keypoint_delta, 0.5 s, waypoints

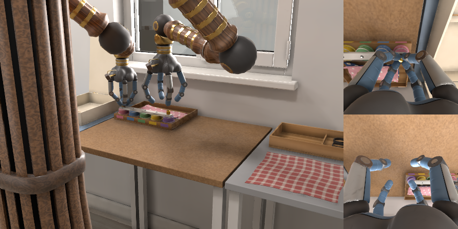R -29 382 1411, 0 100 0, -26 0 97, 80, tips 0 -50 179, 50 0 179, 0 50 179, -49 0 179. L -231 475 1689, -1 100 1, -96 0 -26, 11, tips 0 15 178, 14 1 177, -1 -15 178, -16 1 178. Base. Camera 560, 0 30 95, 100 0 0

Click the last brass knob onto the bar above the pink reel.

R500500500502500495500500504t500500500i500500500m500500500r500500500 L501504500511499503490499497t498491495i487499492m500511493r513498493 B500500500
